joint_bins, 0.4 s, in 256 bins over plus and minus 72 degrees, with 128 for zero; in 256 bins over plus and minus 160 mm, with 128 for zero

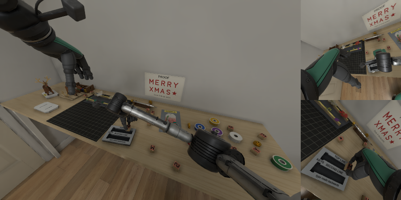R joints 68 1 -64 80 25 -101 75, 536 75 62, -11 3 -99, 96 -27 -11, 11, tips 15 29 125, 16 65 126, 7 45 63, -10 43 56, -22 42 51. L joints 94 49 -47 114 71 -109 51, 470 186 344, 0 0 -100, -100 0 0, 96, tips 15 12 123, 21 -106 124, 4 -106 125, -13 -107 122, -28 -104 102. Torso joints 251. Base. Head -5 26. Camera 144 -8 475, 84 -8 -54, -9 -100 1

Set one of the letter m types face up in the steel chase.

126 129 127 129 127 129 129 0 128 128 128 128 128 128 128 128 128 128 128 128 128 128 128 128 128 128 128 128 128 128 255 128 128 128 128 128 128 128 128 128 128 128 128 128 128 128 128 128 128 128 128 128
